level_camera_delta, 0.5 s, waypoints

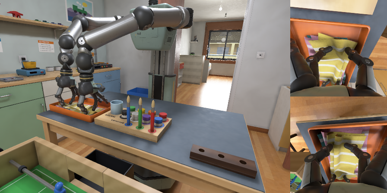R -422 281 793, -6 99 -10, 46 12 88, 28, tips 0 -24 145, 23 106 125, 0 22 146, -23 102 130. L -265 285 700, 1 100 2, -45 2 -89, 32, tips 0 26 145, 23 -103 129, 0 -24 147, -23 -101 131. Base. Camera 318, 1 29 96, 100 -2 0

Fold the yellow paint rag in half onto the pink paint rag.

R498507497507501495501t500500500i500494506m500500500r500500500 L499502499502500498499t500500500i500500500m500500500r500498499 B500500500
